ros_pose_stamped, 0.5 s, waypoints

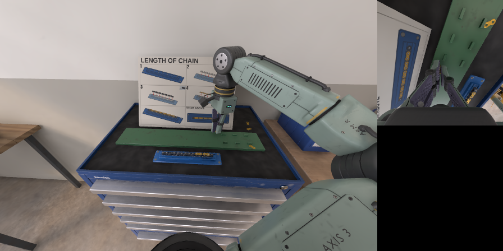R 632 -126 41, -2 -1 -100, -97 -25 2, 1. Base. Head -1 37. Camera 243 -2 353, 80 -2 -60, -2 -100 0
pose: {position: {x: 0.6315, y: -0.1262, z: 0.0406}, orientation: {x: 0.791, y: -0.612, z: -0.006, w: 0.008}}
gripper: {position: 0.0009}
base: {forward: 0.0000, left: 0.0000, turn_left: 0.000}
head: {pan: -0.020, tilt: 0.648}

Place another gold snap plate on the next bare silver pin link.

pose: {position: {x: 0.6298, y: -0.1391, z: 0.0472}, orientation: {x: 0.933, y: -0.354, z: -0.024, w: 0.061}}
gripper: {position: 0.0000}
base: {forward: 0.0000, left: 0.0002, turn_left: 0.000}
